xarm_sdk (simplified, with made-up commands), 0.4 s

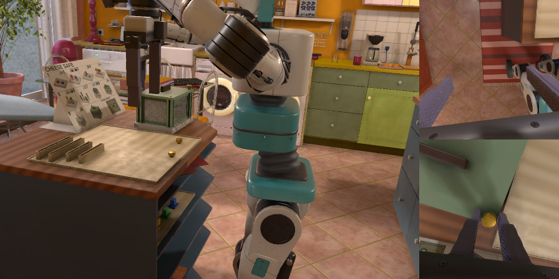R 568 -339 1031, 1 0 -100, 1 100 0, 31. L 310 369 1170, 0 0 -100, 0 -100 0, 128. Base. Camera 38 1182 1356, 14 -94 -32, -98 -16 5
right.set_servo_cartesian([568.3, -338.9, 1031.4, 179.9, 0.3, 179.4])
right.set_gripper_position(207)
left.set_servo_cartesian([310.2, 369.5, 1170.4, 180.0, 0.0, 0.1])
left.set_gripper_position(850)
base.move(0.0, 0.0, 0.0)

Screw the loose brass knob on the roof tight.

right.set_servo_cartesian([568.6, -338.7, 1031.3, 180.1, 0.0, 157.4])
right.set_gripper_position(194)
left.set_servo_cartesian([310.3, 369.5, 1170.3, 180.0, 0.0, 0.1])
